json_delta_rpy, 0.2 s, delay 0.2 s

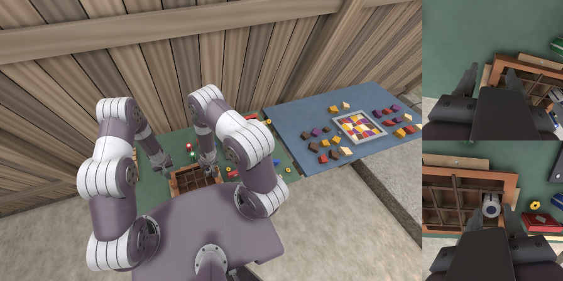R 312 -102 97, 1 0 -100, 26 -97 0, 44. L 370 118 99, -1 0 -100, 7 -100 0, 57. Base. Camera 9 -21 908, 50 -16 -85, -31 -95 0

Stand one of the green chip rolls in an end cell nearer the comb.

{"right": {"position": {"x": 0.0, "y": -12.3, "z": 32.0}, "rotation": {"roll": 0.1, "pitch": 0.0, "yaw": 1.5}}, "left": {"position": {"x": 15.8, "y": -32.6, "z": 0.9}, "rotation": {"roll": -0.3, "pitch": 0.1, "yaw": -4.1}}}
